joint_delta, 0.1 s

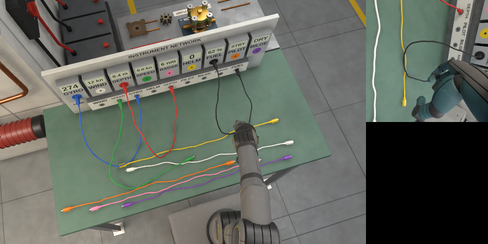R joints 14 -15 -9 140 -27 22 -39, 355 -181 151, -7 -66 -75, 89 30 -35, 21, tips 13 16 90, 13 63 92, 5 37 62. Torso joints 580. Base. Camera 71 149 1181, 35 -10 -93, -29 -96 -1

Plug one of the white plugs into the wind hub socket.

R594567466515428368545500t500500500i500500500m500500500 B500500500
